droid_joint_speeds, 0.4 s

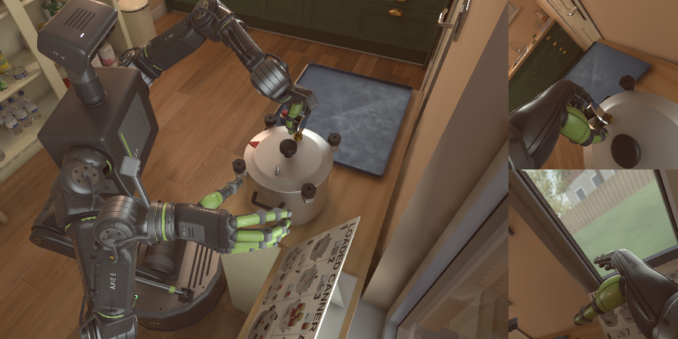R joints 49 57 12 120 60 -78 89, 476 -342 412, 69 68 -25, 72 -66 20, 96, tips 15 -12 123, 21 106 124, 4 106 125, -13 107 122, -28 104 102. L joints 125 1 -111 68 96 -102 111, 541 39 234, -1 0 -100, -57 -82 0, 35, tips 18 -12 125, 14 -80 125, 6 -44 63, -10 -41 57, -22 -40 52. Torso joints 295. Base. Camera 525 -684 898, -10 64 -77, 99 10 -4

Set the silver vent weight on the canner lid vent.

[0.00, 0.00, 0.00, 0.00, 0.00, 0.00, 0.00, 0.00, 0.000, 0.000, 0.000, 0.000, 0.000, 0.000, 0.000, 0.000, 0.000, 0.000, 0.000, 0.000, 0.000, 0.000, 0.000, 0.00, 0.00, 0.00, -0.01, 0.00, -0.01, 0.00, 0.50, -0.003, 0.016, 0.000, 0.002, -0.021, 0.000, 0.000, 0.003, 0.022, 0.000, 0.003, 0.015, 0.001, 0.005, 0.012, 0.000, 0.000, 0.000, 0.000]
